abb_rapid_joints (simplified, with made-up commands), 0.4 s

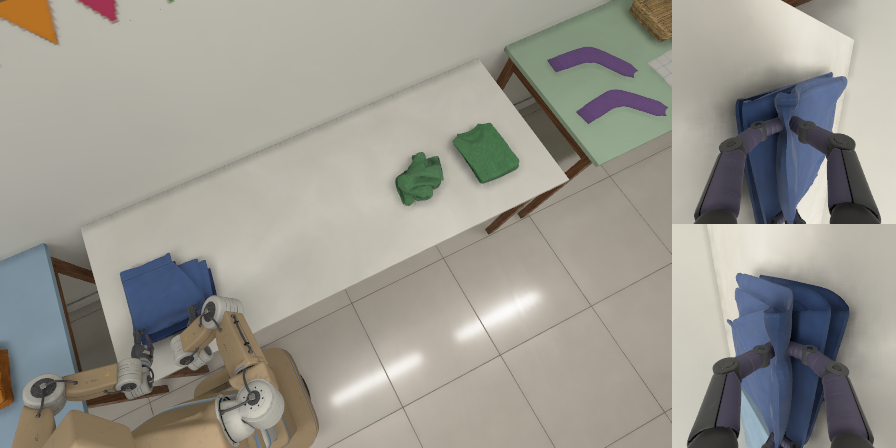R joints 69 -3 -124 92 -67 -72 11, 418 -88 56, 77 1 -64, -64 -1 -77, 3, tips 0 -11 144, 0 8 143. L joints 68 2 -121 95 -68 -75 10, 416 109 56, 76 1 -64, 64 1 76, 3, tips 0 12 145, 0 -7 143. Torso joints 568. Base. Camera 27 -501 1512, 30 -12 -94, -43 -90 -2
T_ROB_R: MoveAbsJ [69.1,-2.8,-123.7,91.5,-67.3,-72.1,11.3], v10, fine, tool0;
T_ROB_R: g_MoveTo 3.1;
T_ROB_R: Set_thumb [0.0,-11.4,144.3];
T_ROB_R: Set_index [0.0,8.3,143.3];
T_ROB_L: MoveAbsJ [67.8,1.8,-121.4,94.7,-68.0,-75.1,10.1], v10, fine, tool0;
T_ROB_L: g_MoveTo 2.8;
T_ROB_L: Set_thumb [0.0,12.0,144.6];
T_ROB_L: Set_index [0.0,-7.3,142.6];
Set_torso [568.1];
Set_base [0.0,0.0,0.0];

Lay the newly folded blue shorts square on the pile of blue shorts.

T_ROB_R: MoveAbsJ [65.7,-1.1,-119.6,92.5,-71.6,-76.0,11.2], v50, fine, tool0;
T_ROB_R: g_MoveTo 0.0;
T_ROB_R: Set_thumb [0.0,8.7,133.7];
T_ROB_R: Set_index [0.0,-18.3,127.7];
T_ROB_L: MoveAbsJ [64.1,3.5,-117.0,95.7,-72.5,-79.0,10.2], v50, fine, tool0;
T_ROB_L: g_MoveTo 0.0;
T_ROB_L: Set_thumb [0.0,-8.4,133.8];
T_ROB_L: Set_index [0.0,18.1,127.8];
Set_torso [566.9];
Set_base [0.0,0.1,0.0];
